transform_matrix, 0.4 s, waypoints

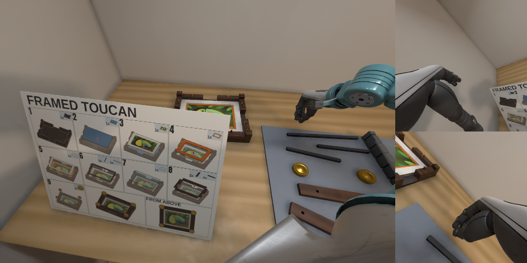R 367 -540 65, -2 -1 -100, 87 -50 -1, 0, tips 15 41 124, 24 53 125, 6 51 125. L 387 190 483, 31 0 -95, -95 0 -31, 96, tips 15 12 123, 21 -106 124, 4 -106 125. Base. Head -28 49. Camera 180 -37 458, 58 -31 -75, -47 -88 0
right matrix: 0.495 0.869 -0.015 0.367 0.869 -0.495 -0.013 -0.540 -0.019 -0.007 -1.000 0.065; gripper: 0.000; thumb: 0.015 0.041 0.124; index: 0.024 0.053 0.125; middle: 0.006 0.051 0.125
left matrix: -0.002 -0.952 0.307 0.387 -1.000 0.004 0.004 0.190 -0.005 -0.307 -0.952 0.483; gripper: 0.096; thumb: 0.015 0.012 0.123; index: 0.021 -0.106 0.124; middle: 0.004 -0.106 0.125
base: 0.000 0.000 0.000
head: -0.487 0.855

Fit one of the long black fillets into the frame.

right matrix: 0.494 0.869 -0.015 0.349 0.869 -0.494 -0.012 -0.555 -0.018 -0.007 -1.000 0.060; gripper: 0.015; thumb: 0.015 0.030 0.124; index: 0.024 0.064 0.125; middle: 0.006 0.064 0.125
